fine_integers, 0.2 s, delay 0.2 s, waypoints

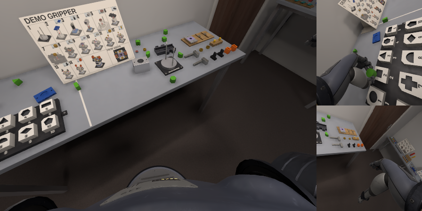R 340 -460 308, 0 0 -100, 87 -50 0, 96, tips 15 -12 123, 21 106 124, 4 106 125, -13 107 122, -28 104 102. L 419 674 80, 0 0 -100, -91 42 0, 22, tips 15 -29 124, 24 -65 125, 6 -67 125, -10 -42 56, -22 -42 51. Base. Camera 119 -11 506, 54 -8 -84, -15 -99 0
34016,-46010,30753,-27189,-15726,-64,9600,1497,-1204,12306,2110,10566,12424,397,10634,12532,-1253,10669,12162,-2813,10436,10222,41936,67373,8050,-16926,26420,-34,2233,1548,-2863,12373,2408,-6531,12500,625,-6661,12469,-1032,-4184,5611,-2188,-4182,5132,0,0,0

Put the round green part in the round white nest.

34016,-46015,30715,-27171,-15743,-59,9600,1492,-1201,12307,2112,10562,12425,393,10631,12533,-1256,10666,12164,-2816,10434,10224,39512,71774,7900,-16156,26974,-37,865,1702,-4642,11809,2245,-5701,12238,589,-5611,12087,-1008,-4166,5631,-2143,-4164,5139,-11,2,-6
